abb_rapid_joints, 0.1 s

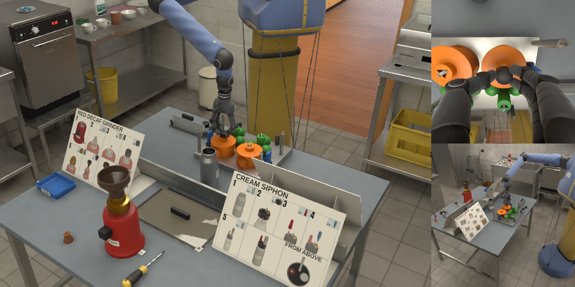R joints 85 63 -111 101 -66 -8 -94, 671 -498 153, 0 -2 -100, -76 -65 1, 24, tips 0 -24 176, 15 21 178, -15 24 178. Torso joints 931. Base. Camera 2363 -853 1192, -83 15 -54, 19 98 -1
MoveAbsJ [84.6,62.6,-110.6,100.7,-66.1,-8.1,-93.6], vmax, fine, tool0;
g_MoveTo 24.4;
Set_thumb [0.0,-24.0,176.2];
Set_index [15.2,21.5,177.7];
Set_middle [-15.2,24.4,178.1];
Set_torso [930.7];
Set_base [0.0,0.0,0.0];

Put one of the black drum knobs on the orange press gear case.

MoveAbsJ [82.5,63.0,-107.5,100.8,-67.4,-8.9,-70.0], vmax, fine, tool0;
g_MoveTo 9.1;
Set_thumb [0.0,-8.4,170.1];
Set_index [15.2,10.5,173.7];
Set_middle [-15.2,9.9,173.1];
Set_base [-0.1,0.0,0.0];
